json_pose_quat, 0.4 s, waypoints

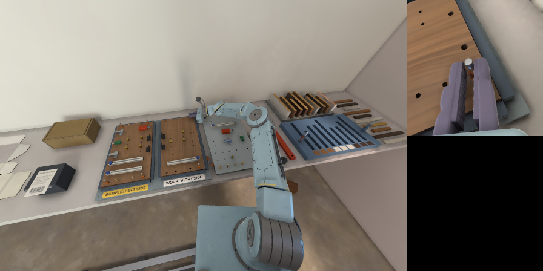R 723 290 39, 5 94 -32, 100 -5 0, 9. Base. Head 2 49. Camera 18 187 656, 65 2 -76, 3 -100 0
{"arm": {"position": [0.723, 0.290, 0.039], "rotation": [0.399, -0.590, -0.560, -0.422], "gripper": 0.009}, "base": [0.000, 0.000, 0.000], "head": [0.026, 0.863]}

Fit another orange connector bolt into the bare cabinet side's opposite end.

{"arm": {"position": [0.723, 0.290, 0.045], "rotation": [0.400, -0.589, -0.564, -0.419], "gripper": 0.053}, "head": [0.025, 0.862]}
